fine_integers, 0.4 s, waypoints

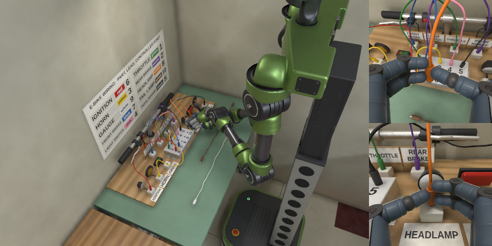R 572 -164 48, 98 1 -18, 3 -100 9, 2, tips 0 -9 127, 12 10 130, -12 11 132. L 511 3 210, 78 24 -58, 18 -97 -17, 3, tips 0 9 127, 12 -11 130, -12 -12 131. Base. Camera -56 1001 1390, 35 -60 -72, -90 -44 -7
57247,-16367,4799,23735,1169,19766,216,0,-871,12699,1152,983,13040,-1151,1127,13167,51078,326,20959,-25982,-1205,-13040,291,0,881,12666,1151,-1075,13031,-1152,-1165,13128,0,0,0

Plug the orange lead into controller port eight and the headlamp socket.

56727,-16457,3221,23838,1152,19638,0,0,529,11799,1151,-196,12261,-1152,-373,12267,51160,300,20945,-25986,-1202,-13025,0,0,71,12236,1152,-259,12589,-1151,-168,12522,3,-3,2
